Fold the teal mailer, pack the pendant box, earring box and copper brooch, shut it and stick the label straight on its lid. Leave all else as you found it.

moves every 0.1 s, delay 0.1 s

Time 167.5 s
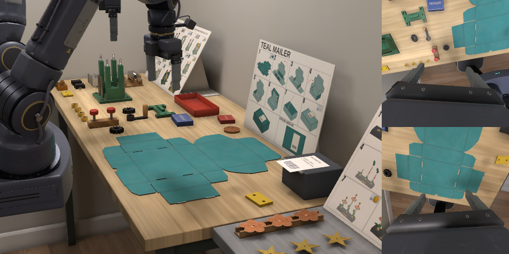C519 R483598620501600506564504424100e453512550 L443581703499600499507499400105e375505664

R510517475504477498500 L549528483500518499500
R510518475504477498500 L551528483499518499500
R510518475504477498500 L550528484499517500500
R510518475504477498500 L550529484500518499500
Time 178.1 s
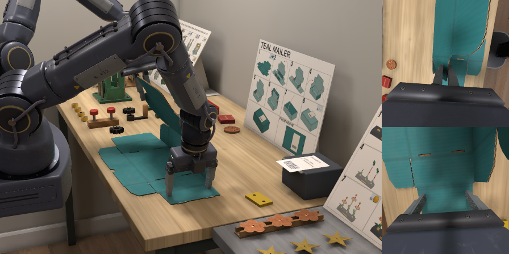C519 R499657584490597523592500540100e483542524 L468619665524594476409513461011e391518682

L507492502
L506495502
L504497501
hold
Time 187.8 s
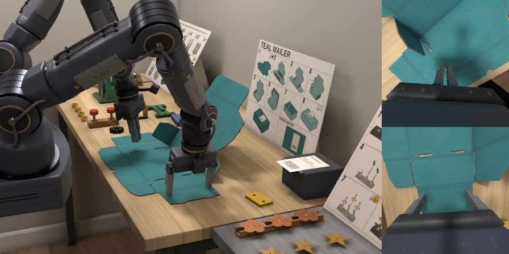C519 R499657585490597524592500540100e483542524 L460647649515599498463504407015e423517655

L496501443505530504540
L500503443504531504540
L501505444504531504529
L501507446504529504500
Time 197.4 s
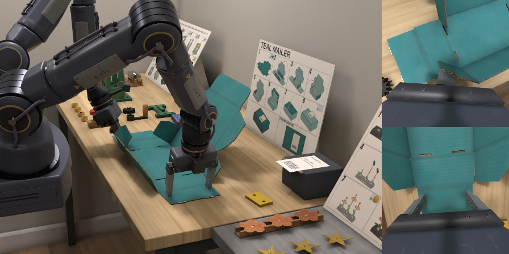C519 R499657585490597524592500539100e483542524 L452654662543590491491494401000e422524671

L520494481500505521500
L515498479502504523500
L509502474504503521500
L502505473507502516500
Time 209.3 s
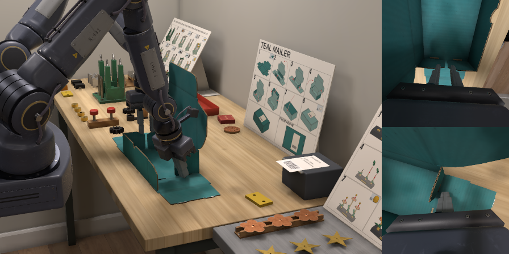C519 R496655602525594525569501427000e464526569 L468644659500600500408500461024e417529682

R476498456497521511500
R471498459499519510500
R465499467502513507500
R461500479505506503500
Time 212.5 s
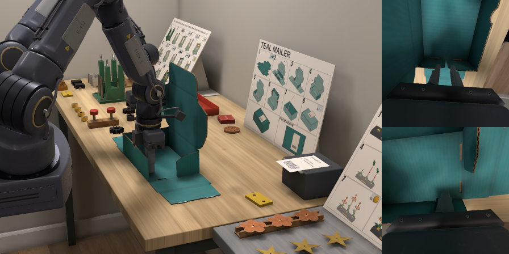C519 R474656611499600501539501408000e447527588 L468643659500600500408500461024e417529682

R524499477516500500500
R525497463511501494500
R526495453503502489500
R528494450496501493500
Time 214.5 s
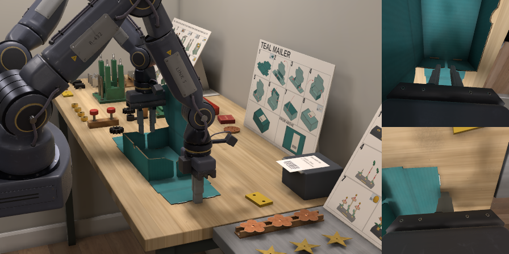C519 R505658571500600500539500408000e471530561 L468643659500600500408501461024e417529682

hold
R498499503
R498497503501500501500
R498493504506500503500
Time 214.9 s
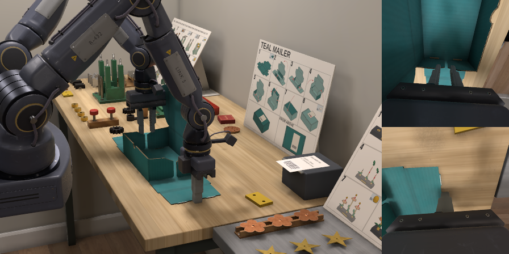C519 R504658571500600500539500408000e471530561 L468644659500600500408500461024e417529682

R497491504512500505500
R497489506519500508500
R496487508523500510500e514505438
R495485510526500511500e512511438
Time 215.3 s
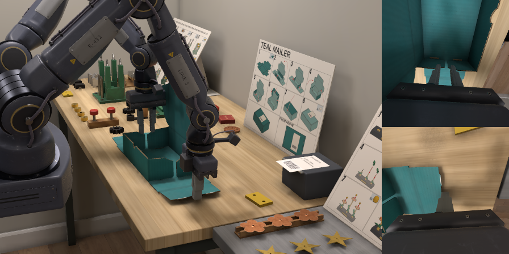C519 R504655571493599515538516409000e474529547 L468644659500600500408500461024e417529682

R494485513527500511500
R492486519524500510500
R489488525519499508500
R487490530512499505500
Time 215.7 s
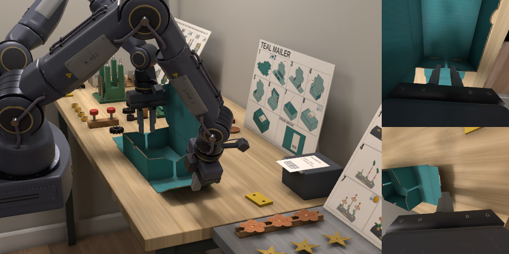C519 R503649575480585548533553422000e478534524 L468643659500600501408501461024e417529682

R486494532
R492496519
hold
R498499502
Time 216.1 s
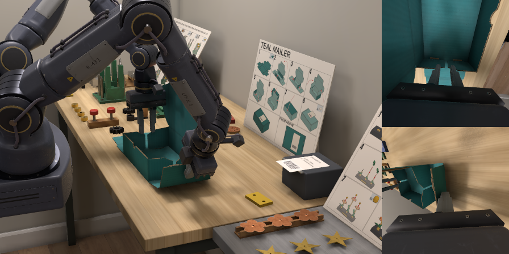C519 R499646585476579557531562428000e479536523 L468643659501600500408501461024e417529682

hold
R498499502500500500540
R496493507500500500540
R493487513500500500540
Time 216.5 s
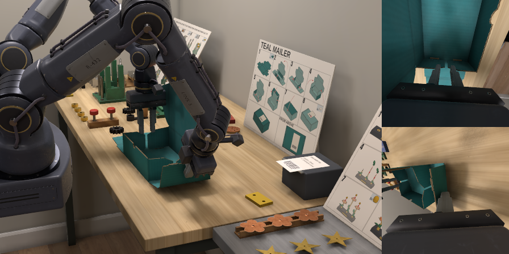C519 R499646585476579557531562428000e479535523 L468643659501600500408501461024e417529682

R492486517502501499540
R491489520505503498540
R491494524506505496537
R490497528504507493500
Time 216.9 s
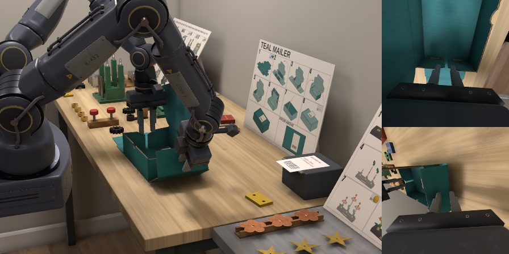C519 R496641592478577560530564429027e477532524 L468643659501600500408501461024e417529682

R490499532498508487500
R490500531490509481500
R492502528485509477500
R494503522483508475500
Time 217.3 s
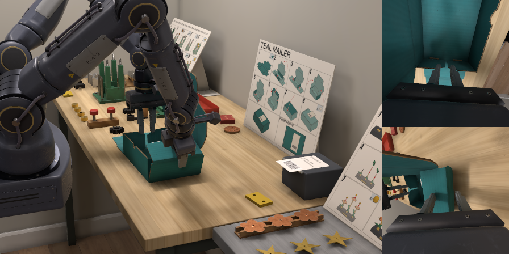C519 R492640604500581559533556424050e475529528 L468643659500600500408501461024e417529682

R498504515483507475500e470480573
R500504508483506474500e468489572
R502507501483504476500e472499564
R504511497485502482500e480507552
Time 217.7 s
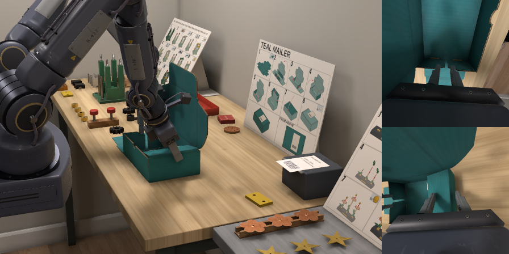C519 R490642611536586537538522410050e463521557 L468643659501600500408501461024e417529682

R504515495489501489500e491512536
R503518497495500495500e503515521
R501519498e511517511
R501519497
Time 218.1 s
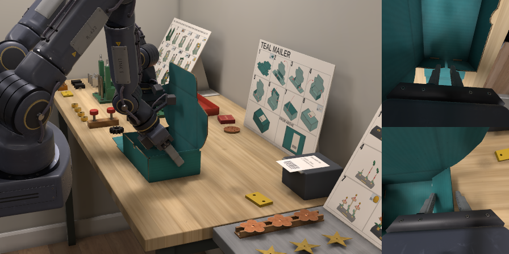C519 R491647610553582523539500408050e459525573 L468643659501600500408501461024e417529682

R501514497
R501507498
R500502499
hold
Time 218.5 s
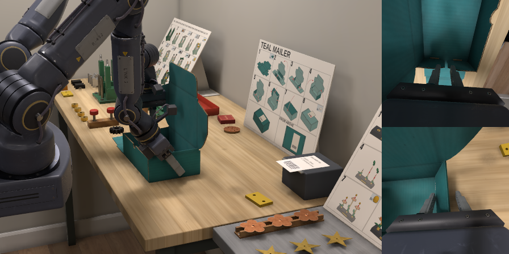C519 R492653609552582523539501408050e463530575 L468643659501600500408501461024e417529682

hold
R501501500500500500460
R501501500500500500460
R502500499500500499460
hold
R502500498
R504499495500501499464
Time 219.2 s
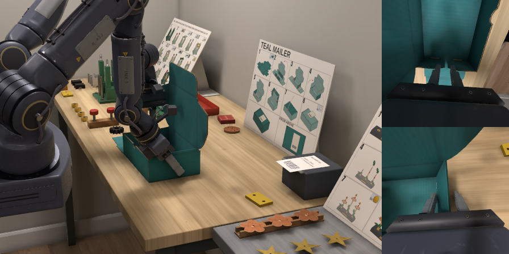C519 R492653610552582523540501408036e464530575 L468643659501600500408501461024e417529682

L497511500500499501500
hold
hold
hold
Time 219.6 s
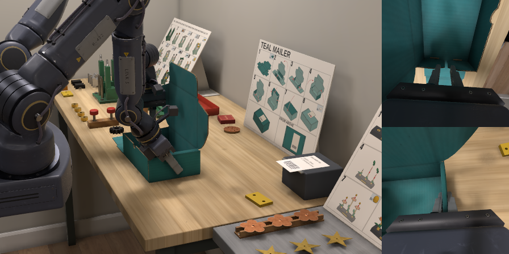C519 R492653608552582523539501408009e464530574 L468643659501600500408501461024e417529681

hold
hold
hold
hold
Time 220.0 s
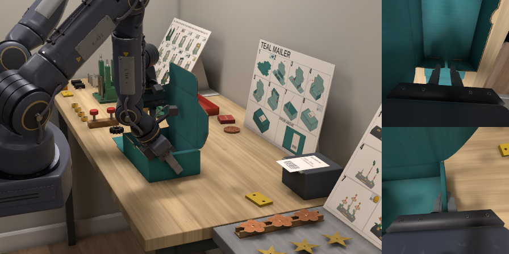C519 R492653608552582522539500408008e464530574 L468643659501600501408501461024e417529681

hold
hold
hold
hold
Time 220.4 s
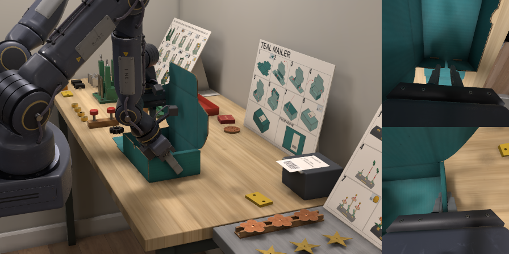C519 R493653608552582522539500408008e464530574 L468643659501600501408501461024e417529681

hold
hold
hold
R500501501
R500504501
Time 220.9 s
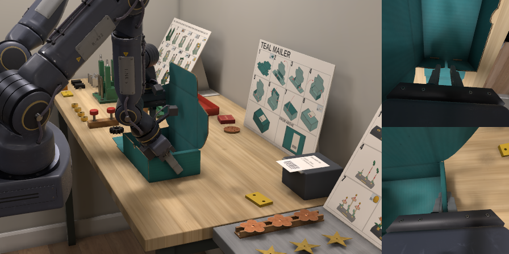C519 R493653608552582522539500408008e464530574 L468643659501600501408501461024e417529681

R500506501
R500509501
R500511501
R500513501
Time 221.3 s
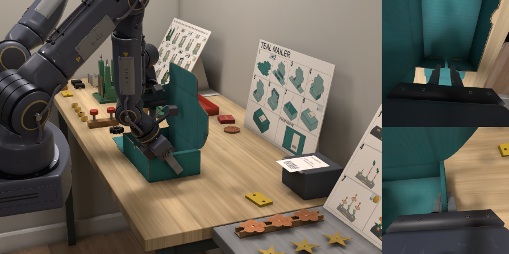C519 R493653608553582522539500408008e464530575 L468643659501600501408501461024e418529681

R500514501500500500509
R500515501
hold
hold
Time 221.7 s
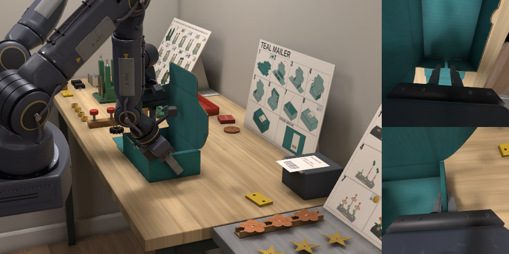C519 R493654608553582522539500408009e465531575 L468643659501600501408501461024e418529681

hold
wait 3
R501510501
R501511501
R501512501
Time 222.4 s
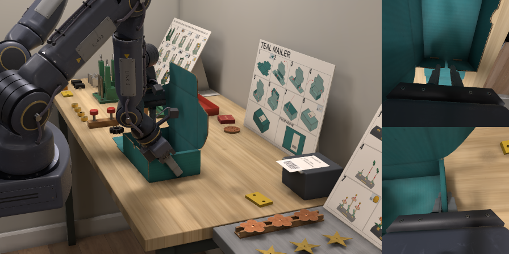C519 R492655608551583522539500408009e465531575 L468643659501600501408501461024e418529681

R501512502
hold
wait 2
R502511502501499497510
R502511502501500497505
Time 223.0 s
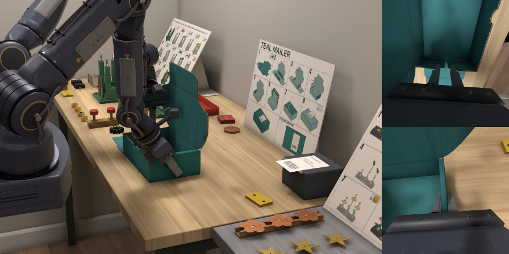C519 R492655608551583522539501408009e465531575 L468643659501600501408501461024e418529681

hold
hold
hold
R502510501
R502510501500500496500
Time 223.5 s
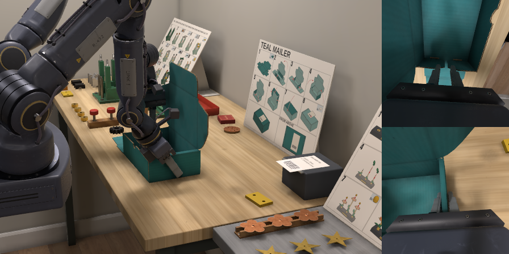C519 R492656608550584522539501408014e465531575 L468643659501600501408501461024e418529681

hold
hold
hold
R502505501501500496486
R502501501
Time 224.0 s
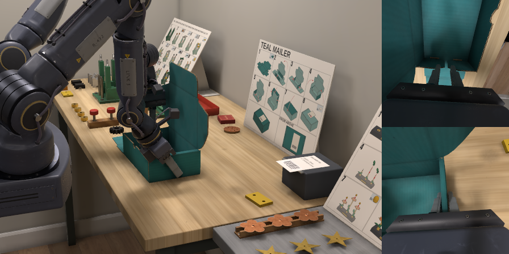C519 R492656608550584522539501408014e465531575 L468643659501600501408501461024e418529681

R502499500
R502499500
R502500499
hold
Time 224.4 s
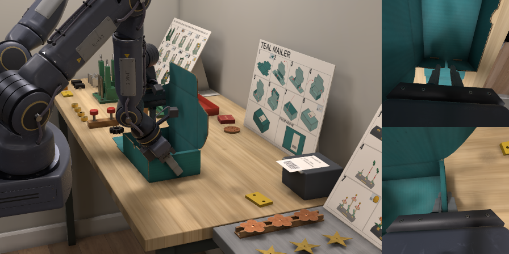C519 R492654608552583523539500408009e464531574 L468643659501600500408501461024e417529681

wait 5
R501501500500500499506
R501502500
R501504500
R501506500
